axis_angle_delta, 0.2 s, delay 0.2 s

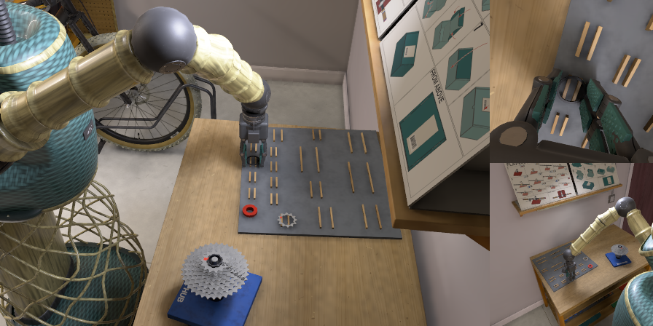R 630 133 32, 1 0 -100, 99 13 1, 38. Camera 766 -997 1044, -10 73 -67, 99 15 1

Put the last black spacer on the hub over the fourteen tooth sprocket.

position: -0.1 -3.6 4.4; gripper: 2.8
